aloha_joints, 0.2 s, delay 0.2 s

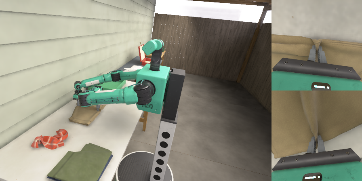R joints 75 5 -92 39 -97 76 -145, 768 -72 21, 1 0 -100, -1 100 0, 8. L joints 75 7 -99 81 76 -78 78, 554 -72 22, -1 0 -100, 0 100 0, 8. Torso joints 667. Base. Camera -94 1145 845, 21 -89 -40, -96 -27 10
[1.302, 0.115, -1.726, 1.421, 1.335, -1.353, 1.353, 0.07, 1.310, 0.081, -1.608, 0.677, -1.699, 1.324, -2.538, 0.07, 0.667, 0.000, 0.000, 0.000]

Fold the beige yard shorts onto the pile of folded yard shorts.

[1.331, 0.126, -1.700, 1.465, 1.355, -1.391, 1.374, 0.07, 1.345, 0.119, -1.604, 0.765, -1.694, 1.359, -2.492, 0.05, 0.668, 0.000, 0.000, 0.000]
